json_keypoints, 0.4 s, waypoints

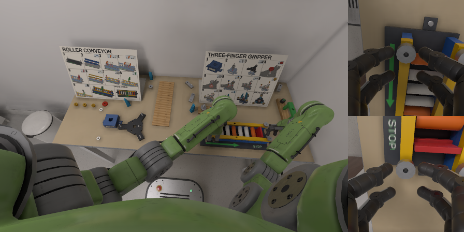R 392 -475 77, -1 0 -100, 100 9 -1, 31, tips 19 -24 146, 18 23 146, -18 23 146, -18 -23 146. L 391 -155 78, 0 0 -100, 100 8 0, 30, tips 18 23 146, 18 -23 146, -18 -23 147, -18 23 147. Base. Camera 97 3 797, 47 4 -88, 8 -100 0
{"right": {"points": [392.8, -475.3, 197.0, 366.8, -477.3, 77.1, 417.6, -472.7, 76.9], "thumb": [19.0, -23.7, 146.1], "index": [18.4, 23.2, 146.4], "middle": [-18.4, 23.1, 146.4], "ring": [-18.4, -23.0, 146.3]}, "left": {"points": [390.8, -154.9, 197.6, 415.6, -152.7, 77.6, 365.6, -156.6, 77.7], "thumb": [18.4, 23.3, 146.5], "index": [18.4, -22.9, 146.1], "middle": [-18.4, -23.0, 146.5], "ring": [-18.4, 23.2, 146.6]}, "base": [0.0, 0.0, 0.000]}

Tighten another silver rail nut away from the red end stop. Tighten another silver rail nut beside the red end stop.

{"right": {"points": [406.6, -466.5, 197.4, 393.7, -488.3, 77.4, 418.2, -443.8, 77.4], "thumb": [19.0, -24.0, 146.2], "index": [18.4, 23.7, 146.4], "middle": [-18.4, 23.1, 146.2], "ring": [-18.4, -22.9, 146.3]}, "left": {"points": [403.7, -146.4, 197.5, 416.9, -124.4, 77.6, 390.8, -167.5, 77.4], "thumb": [18.4, 23.3, 147.0], "index": [18.4, -23.2, 146.1], "middle": [-18.4, -23.0, 146.3], "ring": [-18.4, 23.1, 146.3]}}
